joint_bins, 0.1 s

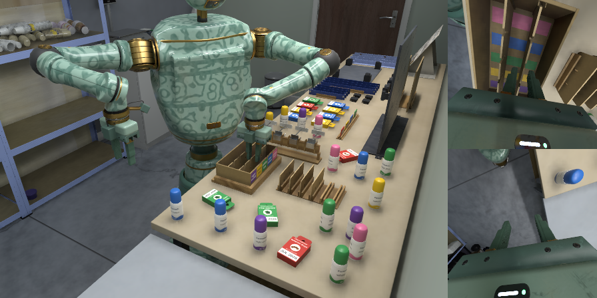R joints 122 72 -119 114 -115 99 -111, 410 -368 187, 0 1 -100, 86 52 0, 51. L joints 94 24 -110 114 104 -85 65, 370 68 70, 0 0 -100, 79 61 -1, 22. Torso joints 353. Base. Camera 1355 -420 697, -82 31 -48, 36 93 -2

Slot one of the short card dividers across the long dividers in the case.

128 128 128 128 128 128 128 117 138 129 131 132 140 124 129 51 128 128 128 128
